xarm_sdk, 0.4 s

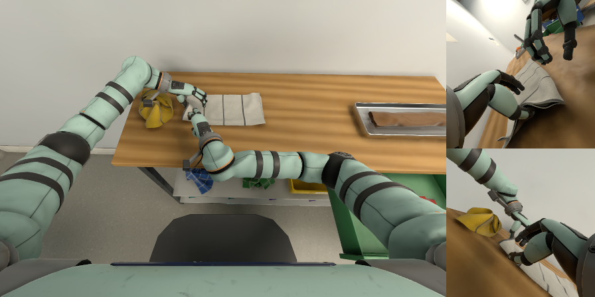R 461 99 897, 56 38 -74, 75 14 64, 24, tips 12 21 105, 18 57 105, 3 58 105. L 556 96 875, -1 -35 -94, -4 93 -35, 41, tips 12 -13 104, 18 -66 105, 3 -67 105. Base. Head 0 55. Camera 126 1 1355, 47 0 -88, 0 -100 0
right.set_servo_cartesian([460.8, 99.4, 896.8, 138.9, -12.3, 110.9])
right.set_gripper_position(254)
right.move_thumb(12.4, 20.8, 104.6)
right.move_index(17.8, 57.4, 105.3)
right.move_middle(3.5, 57.5, 105.4)
left.set_servo_cartesian([555.7, 96.0, 875.2, -159.3, -1.2, -178.2])
left.set_gripper_position(435)
left.move_thumb(12.3, -12.6, 104.3)
left.move_index(18.0, -66.3, 105.3)
left.move_middle(3.4, -66.5, 105.2)
base.move(0.0, 0.0, 0.0)
head.move(0.0, 54.9)

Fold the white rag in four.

right.set_servo_cartesian([448.5, 80.0, 904.4, 141.9, -11.8, 113.8])
right.set_gripper_position(269)
right.move_thumb(12.4, 19.8, 104.7)
right.move_index(17.8, 57.8, 105.4)
right.move_middle(3.5, 58.5, 105.4)
left.set_servo_cartesian([556.3, 94.4, 878.5, -155.8, -0.4, -178.7])
left.set_gripper_position(384)
left.move_thumb(13.3, -16.6, 104.3)
left.move_index(18.0, -64.3, 105.3)
left.move_middle(3.4, -65.5, 105.2)
base.move(0.0, 0.2, 0.0)
head.move(-0.1, 55.0)
